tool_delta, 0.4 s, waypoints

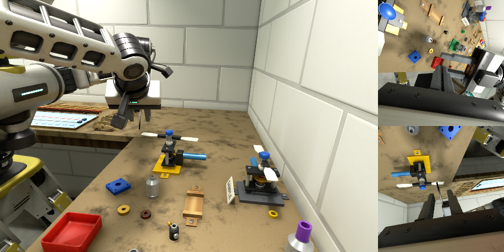R -122 161 525, -8 71 70, -99 0 -12, 30. L -132 141 550, 8 70 -71, 9 -71 -70, 2. Base. Camera 1210, 1 33 94, 100 -3 0

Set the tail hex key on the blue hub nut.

R510503445500504484500 L503498498503501492498 B500500500
